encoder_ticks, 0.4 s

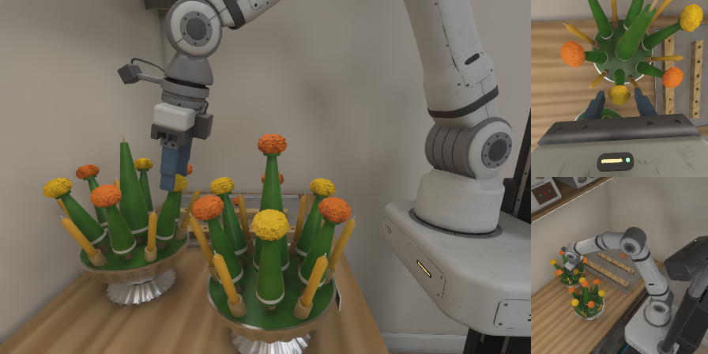R joints -16 22 102 -14 45 24, 610 114 1039, 24 -11 -97, 0 -99 11, 54. Torso joints 506. Base. Camera 441 547 1156, 3 -96 -26, -100 -4 0
1870,2303,3205,1890,2560,2321,54,506,0,0,2048

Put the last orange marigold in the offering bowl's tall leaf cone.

1936,2227,3265,1913,2542,2233,54,506,0,0,2048
